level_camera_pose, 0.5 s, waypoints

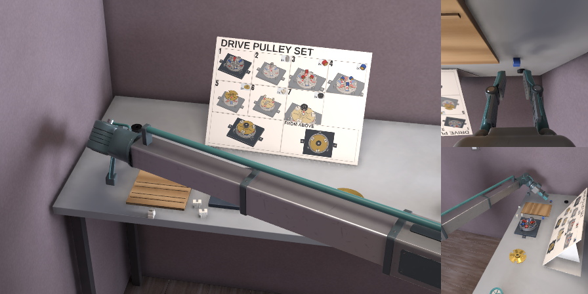R -247 1130 1587, 13 66 74, -99 1 16, 30. Base. Camera 1185, 0 58 82, 100 0 0
R438783647513566574401501516030 B500500500

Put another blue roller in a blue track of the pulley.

R438789654513562577401500517030
